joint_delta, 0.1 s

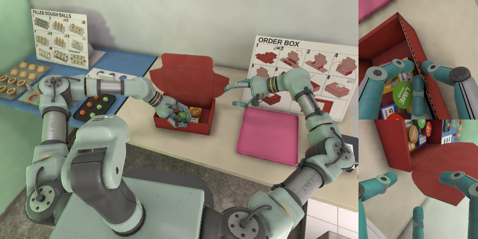R joints 75 45 -62 71 148 -81 -8, 625 -186 943, 19 84 -50, 58 31 75, 69, tips 0 -43 146, 37 22 147, -37 21 146. L joints 101 32 -111 101 130 -42 62, 508 0 867, 3 -65 -76, -100 1 -5, 15, tips 0 14 147, 14 -8 147, -14 -8 147. Torso joints 250. Base. Camera -82 -161 1593, 62 19 -76, 20 -98 -8

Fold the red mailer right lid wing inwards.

R500500500499501499500501t500500500i500500500m500500500 L495501498501492506500496t500502499i496502500m504502500 B500500500
